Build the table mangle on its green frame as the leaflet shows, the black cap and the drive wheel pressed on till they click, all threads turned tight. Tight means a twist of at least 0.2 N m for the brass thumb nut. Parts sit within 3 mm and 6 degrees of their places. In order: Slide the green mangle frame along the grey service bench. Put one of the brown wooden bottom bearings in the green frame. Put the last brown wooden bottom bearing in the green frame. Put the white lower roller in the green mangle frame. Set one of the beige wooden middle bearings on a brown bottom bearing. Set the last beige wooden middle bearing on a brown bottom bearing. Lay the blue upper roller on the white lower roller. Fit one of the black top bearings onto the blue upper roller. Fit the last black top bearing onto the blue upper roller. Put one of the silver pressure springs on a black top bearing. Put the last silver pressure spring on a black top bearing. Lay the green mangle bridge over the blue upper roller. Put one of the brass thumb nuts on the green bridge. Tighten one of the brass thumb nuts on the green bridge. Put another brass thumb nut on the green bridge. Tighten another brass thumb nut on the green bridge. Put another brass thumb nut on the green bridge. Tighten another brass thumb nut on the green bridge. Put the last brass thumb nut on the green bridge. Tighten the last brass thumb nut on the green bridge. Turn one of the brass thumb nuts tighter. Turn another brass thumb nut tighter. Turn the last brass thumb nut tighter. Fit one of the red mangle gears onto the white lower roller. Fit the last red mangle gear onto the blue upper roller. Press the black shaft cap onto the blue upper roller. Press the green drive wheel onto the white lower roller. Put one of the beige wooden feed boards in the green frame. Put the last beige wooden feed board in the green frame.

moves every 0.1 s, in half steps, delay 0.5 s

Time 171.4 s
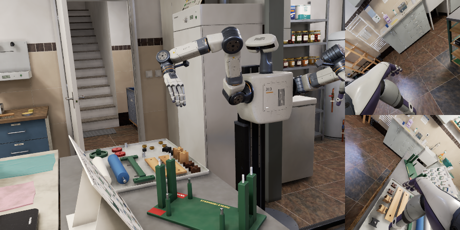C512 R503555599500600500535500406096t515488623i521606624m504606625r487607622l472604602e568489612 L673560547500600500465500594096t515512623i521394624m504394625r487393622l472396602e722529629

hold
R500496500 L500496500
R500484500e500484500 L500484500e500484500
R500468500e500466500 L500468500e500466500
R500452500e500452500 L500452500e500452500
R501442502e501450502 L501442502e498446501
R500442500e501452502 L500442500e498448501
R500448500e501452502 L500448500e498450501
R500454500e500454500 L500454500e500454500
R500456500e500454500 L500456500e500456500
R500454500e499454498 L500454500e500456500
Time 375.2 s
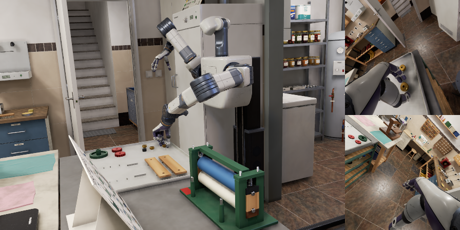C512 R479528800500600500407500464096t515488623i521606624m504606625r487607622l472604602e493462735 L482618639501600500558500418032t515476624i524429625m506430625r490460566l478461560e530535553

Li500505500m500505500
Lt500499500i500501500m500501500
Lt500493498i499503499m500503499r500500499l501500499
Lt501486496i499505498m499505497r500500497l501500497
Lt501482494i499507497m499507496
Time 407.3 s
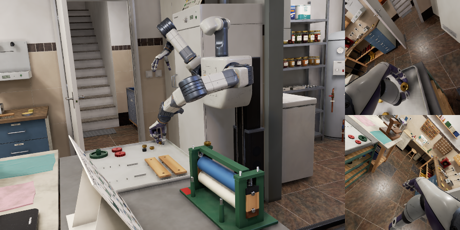C512 R479528800500600500407500464096t515488623i521606624m504606625r487607622l472604602e493462735 L477618654500600500558500419021t515473624i524439626m506435625r490459566l478461559e519537564

Li499506498m500506498r500500497l500500498
Ll500500498
hold
Lt501489497r500499497l500499498
hold
L501480497e501478497
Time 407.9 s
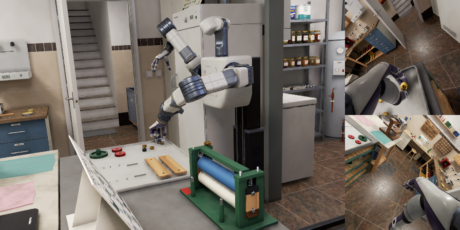C512 R479528800500600500407500464096t515488623i521606624m504606625r487607622l472604602e493462735 L477618654500600500558500419017t515470624i524438625m506437625r490459561l479460555e519537564

L503442489500496500500e507452489
L512418461498486501500r499499499l500499499
L528420417499468498500
L540436378500454500500t502488497r500499499
L545444357500448500500t502486496i499507498m499507497e635478406
L545448354500446500500t502484496m499508497e643476420
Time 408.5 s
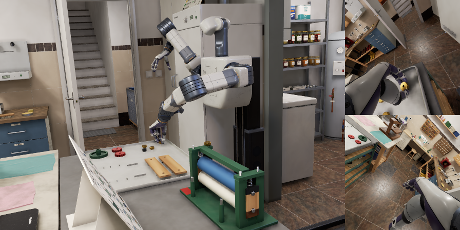C512 R479528800500600500407500464096t515488623i521606624m504606625r487607622l472604602e493462735 L477616654500600500558500419017t515470624i524438625m507437625r490459557l478459552e519536564

L545450357499446498500t502484495i499508497e648480436
L546450356499444498500e660484445
L546454356499444498500t501484495e660494461
L548456350499444498500e660502477
L548458350499444498500e654514490
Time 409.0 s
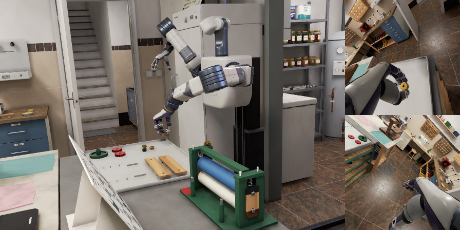C512 R479528800500600500407500464096t515488623i521606624m504606625r487607622l472604602e493462735 L483600634499600500578501437017t515470624i524438625m506437625r490458556l478458551e538526548

L546460351500446500500e647520503
L546460351500444500500
L546464351499444498500
L546464351499444498500
L546466347499444498500
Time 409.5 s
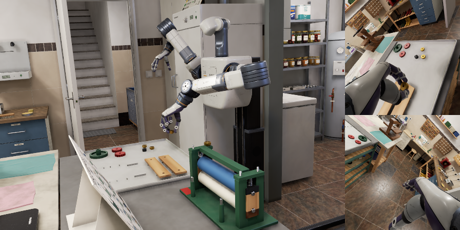C512 R479528800500600500407500464096t515488623i521606624m504606625r487607622l472604602e493462735 L495587595500600500598500482017t515470624i524439625m506438625r490458556l478458551e576524535

L548468346499442498500
L547470349499442498500
L547472349499444498500
L546472347499444498500i498507498m500509496
L546474347499442498500
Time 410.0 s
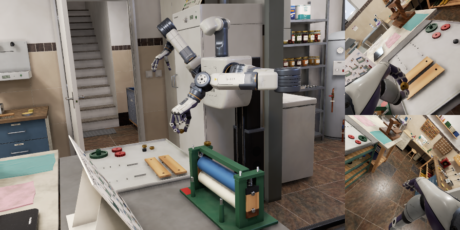C512 R479528800500600500407500464096t515488623i521606624m504606625r487607622l472604602e493462735 L506578560499600500596501528016t515470624i524439625m506438625r490458556l478458551e606530538

L546476347497442499500
L548480346497442499500
L548482346497442499500
L547482344499442498500
L545484345498442501500
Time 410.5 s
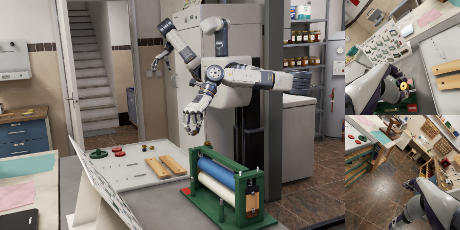C512 R479528800500600500407500464096t515488623i521606624m504606625r487607622l472604602e493462735 L517571524500600501573500568017t515470624i524438625m506438625r490458556l478458551e618534542

L545486345498442501500
Re500498500 L547490344497442499500e431470480
L546490347499442498500
L544492355497446499500
L536504378497454499500
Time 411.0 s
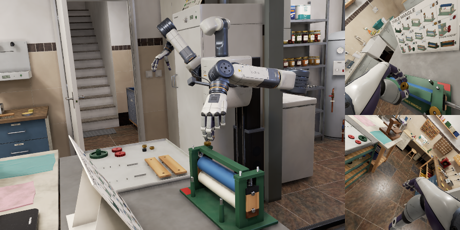C512 R480528800500600500407500464096t515488623i521606624m504606625r487607622l472604602e493462735 L528566488500600501534499594017t515470624i523438625m506438625r490458556l478458551e614532541

L526520409496466498500
L514538448496480498500
L504546479t500485495
L500532493497498499500
Lt499489497i500505499m500507497r499499500
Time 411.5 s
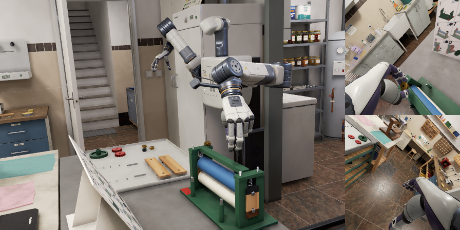C512 R479528800500600500407500464096t515488623i521606624m504606625r487607622l472604602e493462735 L539565452499600501488499599017t515470624i523438625m506438625r490458556l478458551e597525536

hold
Lt500489497
Li499504499
hold
L498500501
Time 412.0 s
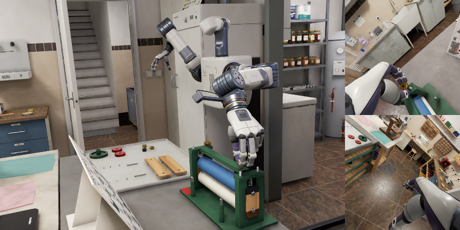C512 R479528800500600500407500464096t515488623i521606624m504606625r487607622l472604602e493462735 L542572443500600500476500597017t515470624i523438625m506438625r490458556l478458551e585525535

L496504500
L493508500
L493510500
L496512500
L498512501
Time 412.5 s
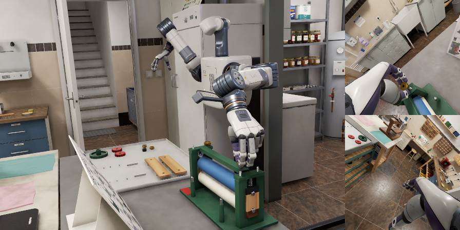C512 R479528800500600500407500464096t515488623i521606624m504606625r487607622l472604602e493462735 L542572443500600500476500597017t515470624i524438625m506438625r489457556l478458551e584525535

L500514500
L500512500
L500512500
L500512500
L500510500
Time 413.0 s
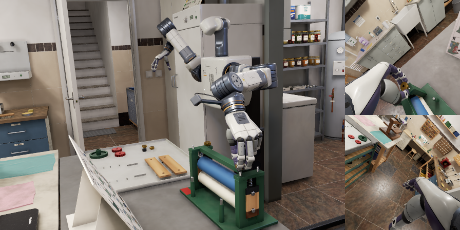C512 R479528800500600500407500464096t515488623i521606624m504606625r487607622l472604602e493462735 L540574443500600500476500597017t515470624i524438625m506438625r489457556l478458551e583526535

hold
L500502500t502487497i499505499
Lt502486496i499506498m499509496
Lt502484495
Lt501489497i499504498m500506497
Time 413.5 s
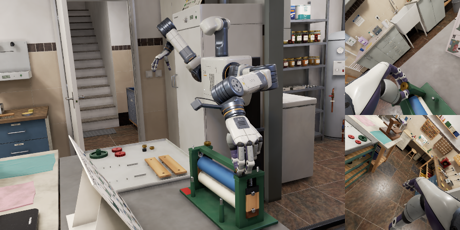C512 R479528800500600500407500464096t515488623i521606624m504606625r487607622l472604602e493462735 L541577443500600500476500597017t514470624i524438625m506438625r489457556l478458551e583527535

Lt500498500i500501500m501501500
Lt500502500i500498500m501498500
Lt500504500i500496500m500497500
Lt500504500i500496500m500496500
hold
Lt500501500i500496500r500501502l500501501
Li500497500r500500504l500500503
L502498496i500498500r500501504l500501503
L504496484r501503504l501502506
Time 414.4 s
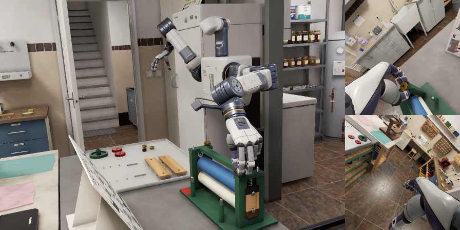C512 R479528800500600500407500464096t515488623i521606624m504606625r487607622l472604602e493462735 L541577443500600500476500597022t515473624i524436625m506435624r489457556l478458551e584527535

L514494476r501503504
L530494485m500499501r500501504l500500503
L541498507t501495499r500499503l500500502
L529498534t500491499r500500502
L502498547t500492499
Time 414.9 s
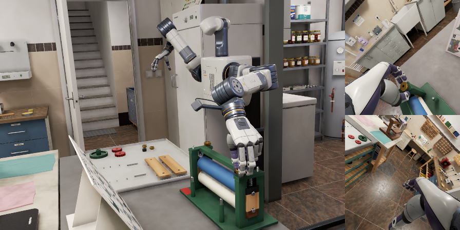C512 R479528800500600500407500464096t515488623i521606624m504606625r487607622l472604602e493462735 L541577442500600500476500597027t515474624i524431625m507432625r490458560l478459554e583527535

L470498531t500498500r500500501e511492503
L450500506t500501500
L437502490i500502500
L439502482i500506499
L463500468i499507499m500503499
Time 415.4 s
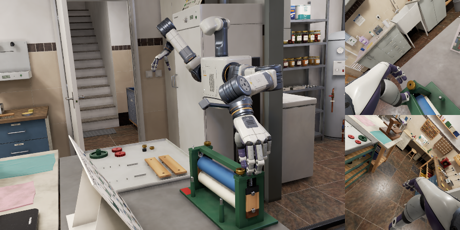C512 R479528800500600500407500464096t515488623i521606624m504606625r487607622l472604602e493462735 L546576444500600500476500597028t515475624i524431625m507431626r490460565l478461559e588527535

L495500455i500502500m500506498
L527500466500500500500i500499500
L545500490
L557500507i500499500m500499500
L560500516t497500500m500499500
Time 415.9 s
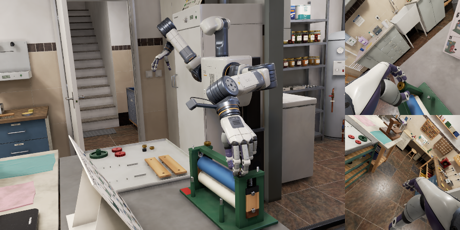C512 R479528800500600500407500464096t515488623i521606624m504606625r487607622l472604602e493462735 L536577443500600500476500597029t515475624i524432625m506428626r490460566l478461559e582526535

L545500534t492497500
L518500547t490492499
L477500536t497496499l501500501
L453502511t500499500
L440502493t502501500e438488496
